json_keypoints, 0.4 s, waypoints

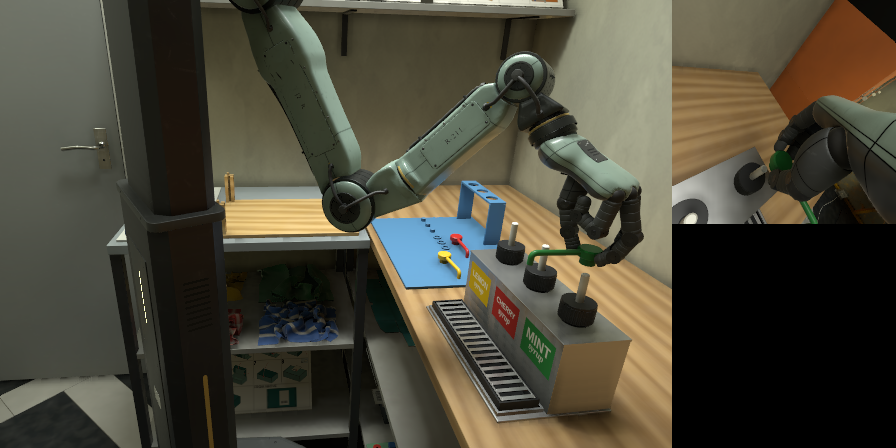R 348 -497 261, 0 -5 -100, 9 -99 5, 25, tips 20 35 149, 31 79 150, 8 80 150, -14 52 68. Base. Camera -309 -800 533, 53 77 -37, 83 -56 3
{"arm": {"points": [347.7, -491.4, 381.1, 345.9, -474.4, 260.2, 350.1, -519.4, 262.3], "thumb": [19.8, 35.1, 148.5], "index": [30.5, 79.4, 149.8], "middle": [7.6, 79.5, 149.9], "ring": [-13.5, 51.5, 67.5]}, "base": [0.0, 0.0, 0.000]}

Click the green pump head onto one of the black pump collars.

{"arm": {"points": [352.0, -491.4, 365.4, 352.6, -482.0, 244.9, 356.8, -511.2, 246.2], "thumb": [21.8, 65.7, 137.5], "index": [28.5, 63.7, 144.8], "middle": [7.6, 63.0, 142.9], "ring": [-13.5, 50.8, 67.9]}}
